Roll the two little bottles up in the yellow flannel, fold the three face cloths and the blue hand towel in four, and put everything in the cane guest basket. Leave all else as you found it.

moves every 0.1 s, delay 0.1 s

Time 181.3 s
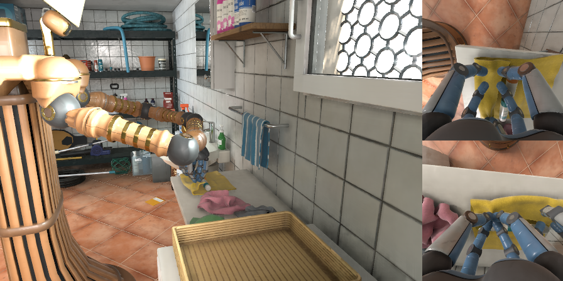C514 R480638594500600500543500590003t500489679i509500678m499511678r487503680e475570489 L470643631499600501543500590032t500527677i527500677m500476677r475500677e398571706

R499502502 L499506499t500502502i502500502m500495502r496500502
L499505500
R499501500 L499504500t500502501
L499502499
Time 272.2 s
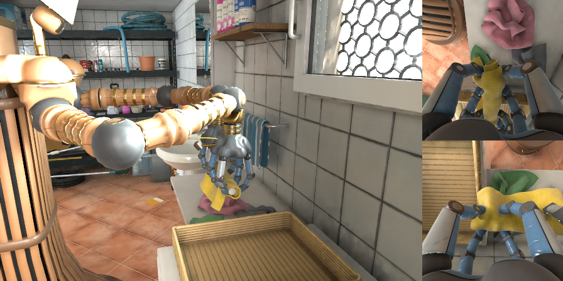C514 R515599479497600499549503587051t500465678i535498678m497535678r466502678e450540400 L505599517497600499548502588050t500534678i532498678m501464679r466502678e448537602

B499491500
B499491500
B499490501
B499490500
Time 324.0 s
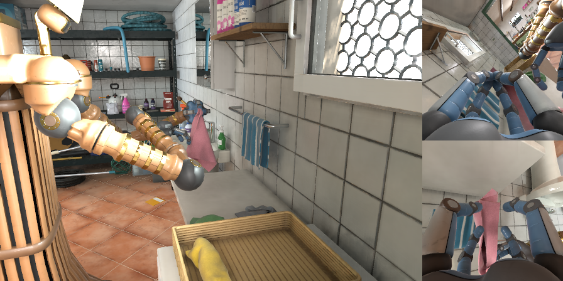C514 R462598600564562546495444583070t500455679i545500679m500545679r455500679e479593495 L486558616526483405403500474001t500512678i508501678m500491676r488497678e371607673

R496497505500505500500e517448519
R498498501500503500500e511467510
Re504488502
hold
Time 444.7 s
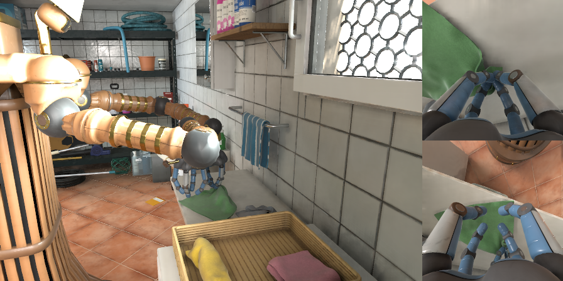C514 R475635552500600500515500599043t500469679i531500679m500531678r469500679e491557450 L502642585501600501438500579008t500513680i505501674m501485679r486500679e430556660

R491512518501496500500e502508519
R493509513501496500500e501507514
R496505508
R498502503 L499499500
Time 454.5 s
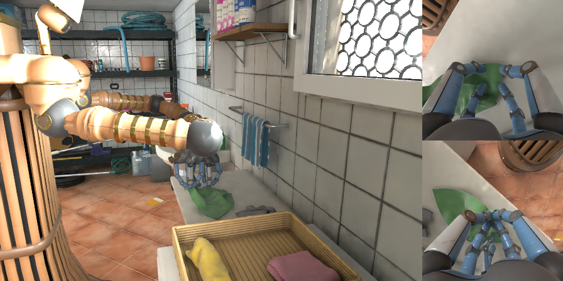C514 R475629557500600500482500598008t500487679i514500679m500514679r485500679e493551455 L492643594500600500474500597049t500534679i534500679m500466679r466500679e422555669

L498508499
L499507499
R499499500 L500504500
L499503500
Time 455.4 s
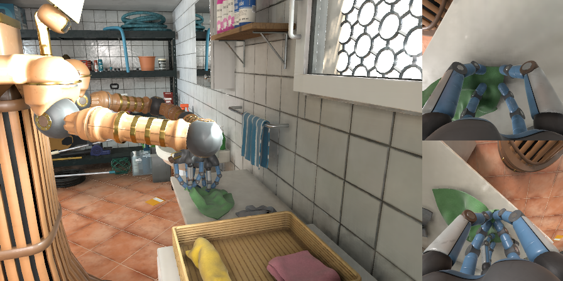C514 R475629557500600500482500598008t500487679i514500679m500514679r485500679e493551455 L492647594500600500474500597047t500533679i533500679m500467679r467500679e422558668

L499502499t500496500i495500500r505500500
Lt500496500i495500500m500506500r505500500
L499502500t500496500i495500500m500506500r505500500
Lt500496500i495500500m500506500r505500500
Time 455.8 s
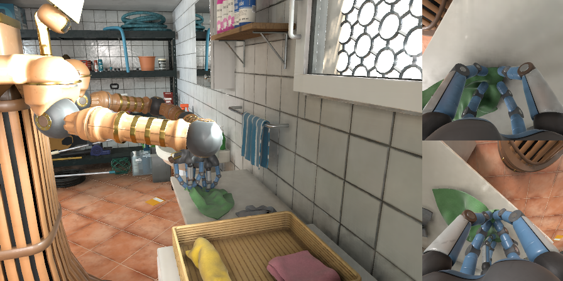C514 R475629557500600500482500598008t500487679i514500679m500514679r485500679e493551455 L492647593500600500474500597036t500529679i527500679m500473679r473500679e422558668

Lt500496500i495500500m500506500r505500500
Lt500495500i495500500m500506500r505500500
L499503500t500495500i495500500m500506500r505500500
Lt500495500i495500500m500506499r505500500
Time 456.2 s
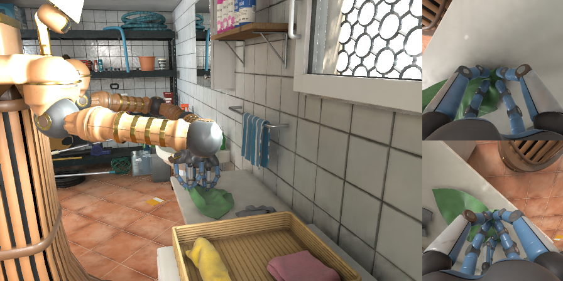C514 R475629557500600500482500598008t500487679i514500679m500514679r485500679e493551455 L492647594500600500474500597025t500524679i521500679m501479680r478500679e422558668

Lt500494499i495500500m499502499r506500499
L498503500t500494499i495500500r506500499
L498502500t500493499i495500500r506499499
Lt500499499i495500500r505500500
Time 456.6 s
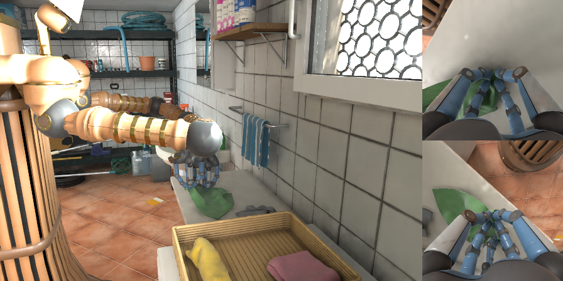C514 R475629557500600500482500598008t500487679i514500679m500514679r485500679e493551455 L492647594500600500474500597021t500520680i516500679m500480680r483500679e422558668

L499503500i495501500r505500500
Li499501500r506500500
Lr506499499
Lr507499499
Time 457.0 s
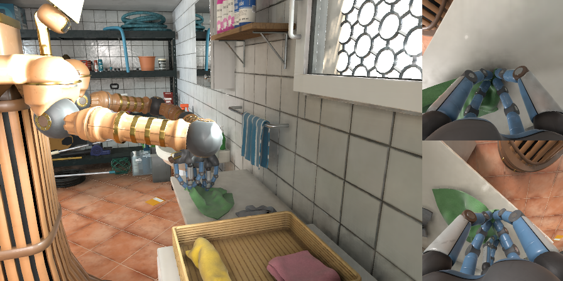C514 R475629557500600500482500598008t500487679i514500679m500514679r485500679e493551455 L492647594500600500474500597022t500521679i513500679m500479680r488501680e422558668

Lr507499501
Lt500494497i492500496m500509496r508500495
L499503499t500489495i485500492m500516492r514500490
L498503499t500486493i480500489m500520489r518500486
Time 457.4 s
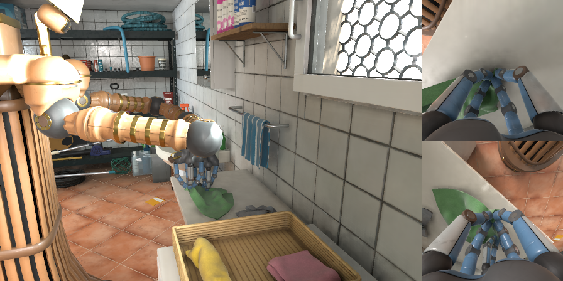C514 R475629557500600500482500598008t500487679i514500679m500514679r485500679e493551455 L492647594500600500474500597019t500520679i512500678m500481679r491501680e422558668

hold
Li483500490
L499502500
hold
hold
hold
L499503500
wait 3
L499502500
hold
hold
R499499500500499500500 L499497501500499500500
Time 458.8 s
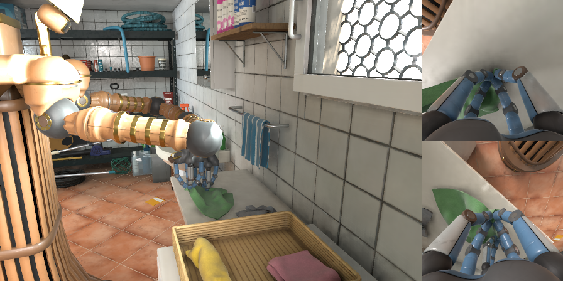C514 R475629557500600500482500598008t500487679i514500679m500514679r485500679e493551455 L492647594500600500474500597018t500519678i511500678m500481679r492501679e422558668

R499499501500498500500 L500492502500498500500
R499498501500497500500 L501485503500497500500
R499497501500496500500 L501479504500497500500m500518490
R498495501500495500500 L500475506500496500500
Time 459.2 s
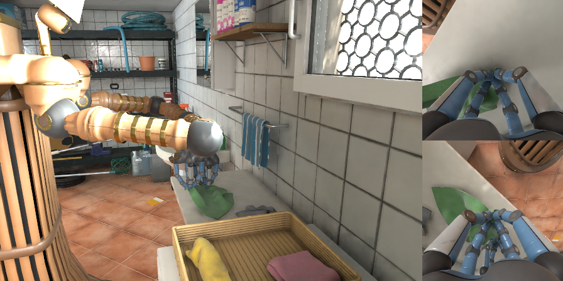C514 R475629557500600500479500598008t500487679i514500679m500514679r485500679e493551455 L493644594500600500472500596017t500518678i511500678m500482679r492501679e421556669

R499494502500494500500 L500473507500495500500e498486504
R500493502500495500500 L499473507500495500500e498485504
R500492501500495500500 L498474507500495500500e498485504
R500491500500493500500 L497475507500494500500
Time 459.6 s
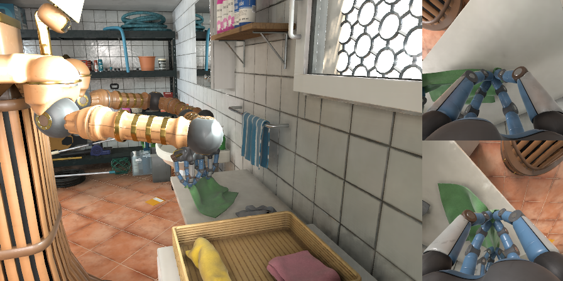C514 R475627558500600500471500596008t500487679i514500679m500514679r485500679e494549456 L493632597500600500465500594017t500518678i511500678m500482679r492501679e420550671

R501489500500492500500 L496474508500493500500
R503484501500490499500 L494475509500491501500
R505480501500489499500e501485502 L491476510500489501500
R507476501500488500500 L490476511500488500500
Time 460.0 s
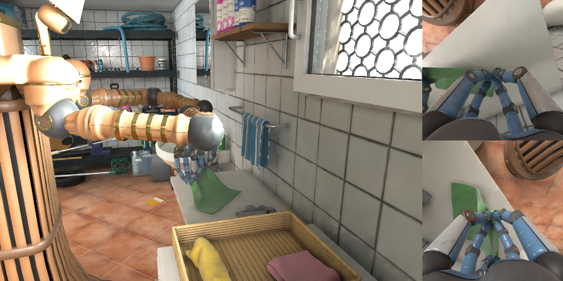C514 R476621559500600500457500590008t500487679i514500679m499514679r485500679e494544456 L491620602500600500453500588017t500518678i511500678m501482679r492501679e416543675

R509473502500488500500 L489476511500488500500
R508473502499488500500 L488476510500488500500
R509473501499488500500e501494504 L488476509500488501500e491486507
R509475502500487500500e500486502 L487477508500487501500e497491502
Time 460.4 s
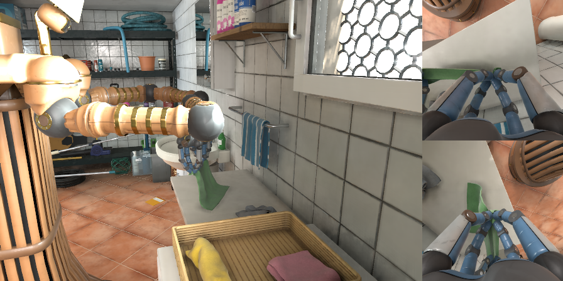C514 R480609560500600500442500581008t500487679i514501679m499514679r485499679e494539457 L486610606501600500437501578016t500517678i511500678m501482679r493501678e410538679

R508477502500487500500 L486477507501486500500e490486506
R508477503500487500500e500486505 L485476506501487500500
R507476503499487500500 L484476505500487501500
R505476502499488500500 L484476504500487501500
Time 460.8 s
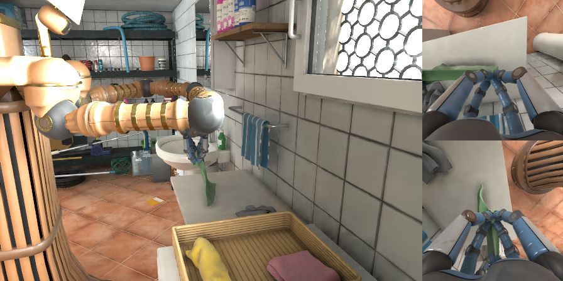C514 R484599562500600500426500568008t500487679i513501679m498515679r484499679e494531459 L480599609501600500423500564016t500516678i511500678m502481679r495502677e405530683

R501479501500489500500i471499480 L483479503500489501500
R499481500500491500500 L485480502500492500500
R497484499500494499500 L487484501501494500500
R497489499499497499500 L490488500501496501500
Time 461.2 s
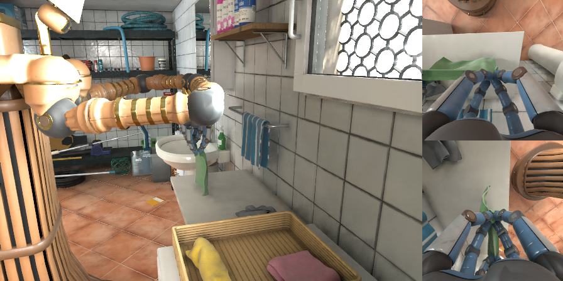C514 R485590564499600501417499556008t500487679i513501679m498515679r484499679e494529460 L474591610501600500415501553016t500516678i512500679m502481679r495502677e401527684

R497492498499498500500 L493492500500497501500
Li482500489
L498499501
R500500498
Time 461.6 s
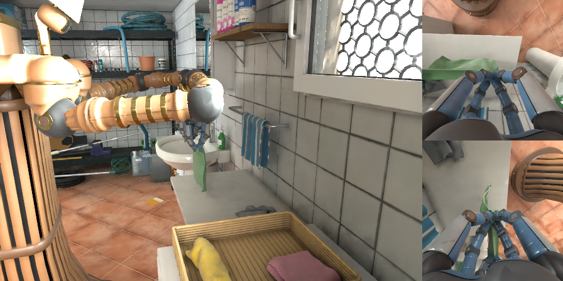C514 R484587564500600500415500553008t500487679i513501679m498515679r484499679e494527460 L472588609500600499412501548015t500516678i512500679m503481679r495501677e400525685

hold
hold
hold
hold
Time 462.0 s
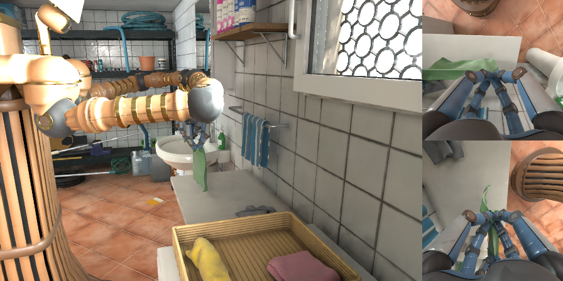C514 R484587564500600500415500553008t500487679i513501679m498515679r484499679e494527461 L471588610500600499412500548015t500516678i512500679m503481679r495501677e400525685

hold
hold
hold
hold
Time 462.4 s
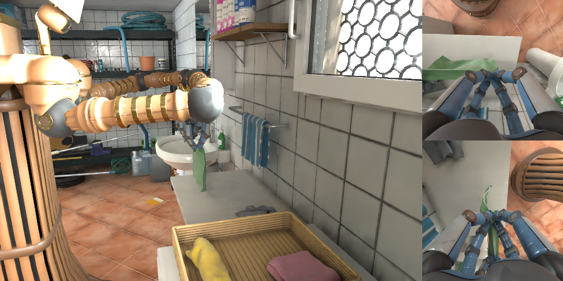C514 R484587564500600500415500553008t500487679i513501679m498515679r484499679e494527461 L471588610500600499412500548015t500516677i512500679m503481679r495501677e400525685

hold
hold
hold
hold
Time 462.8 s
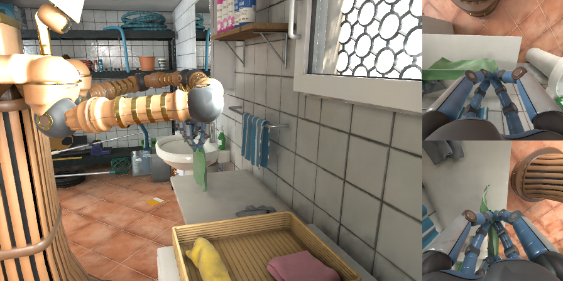C514 R484587564500600500415500553008t500487679i513501679m498515679r484499679e494527461 L471588610500600499412500548015t500516677i512500679m503481679r495501677e400525685

hold
hold
hold
hold
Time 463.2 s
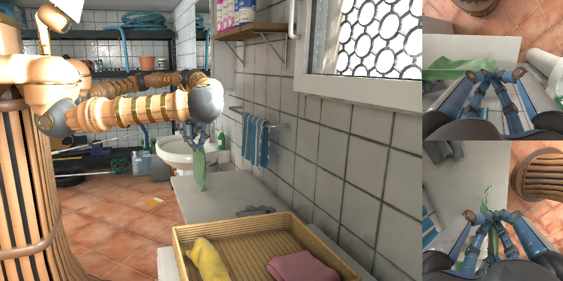C514 R484587564500600500415500553008t500487679i513501679m498515679r484499679e494527461 L471588610500600499412500548015t500516677i512500679m503481679r495501677e400525685

hold
hold
hold
hold
